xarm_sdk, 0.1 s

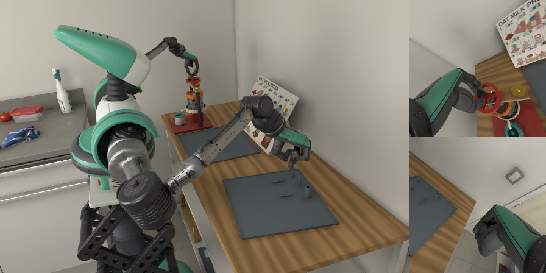R 457 -399 323, -1 -1 -100, 100 -1 -1, 0, tips 21 44 80, 17 48 124, 6 44 74, -10 40 66, -23 39 60. L 451 705 301, 2 2 -100, -96 -30 -2, 14, tips 16 -31 124, 24 -61 125, 6 -59 125, -10 -43 56, -22 -42 51. Base. Camera 58 -1098 816, 21 87 -44, 96 -27 -8
right.set_servo_cartesian([457.0, -398.8, 323.3, -179.6, 0.7, 89.5])
right.set_gripper_position(0)
right.move_thumb(20.7, 44.0, 80.2)
right.move_index(17.2, 48.0, 124.3)
right.move_middle(6.3, 43.6, 74.1)
right.move_ring(-10.3, 40.5, 66.4)
right.move_little(-22.6, 39.0, 60.2)
left.set_servo_cartesian([451.1, 704.7, 301.4, -178.8, 0.7, -72.8])
left.set_gripper_position(125)
left.move_thumb(15.5, -31.0, 124.1)
left.move_index(23.7, -60.8, 125.4)
left.move_middle(6.4, -59.4, 125.3)
left.move_ring(-9.8, -43.0, 55.9)
left.move_little(-21.7, -41.6, 51.2)
base.move(0.0, 0.0, 0.0)

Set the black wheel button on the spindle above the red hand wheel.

right.set_servo_cartesian([457.0, -399.0, 323.2, -179.6, 0.7, 89.5])
right.move_thumb(20.7, 44.1, 79.8)
right.move_index(17.6, 47.4, 124.8)
right.move_middle(6.2, 43.5, 74.4)
right.move_ring(-10.3, 40.2, 66.5)
right.move_little(-22.4, 38.5, 60.4)
left.set_servo_cartesian([450.6, 703.9, 297.0, -178.8, 0.6, -72.8])
left.set_gripper_position(4)
left.move_thumb(17.8, -44.1, 120.1)
left.move_index(22.4, -52.2, 122.6)
left.move_middle(6.3, -55.5, 123.9)
left.move_ring(-9.9, -43.3, 55.6)
left.move_little(-21.2, -40.9, 51.4)
base.move(0.0, 0.1, 0.0)
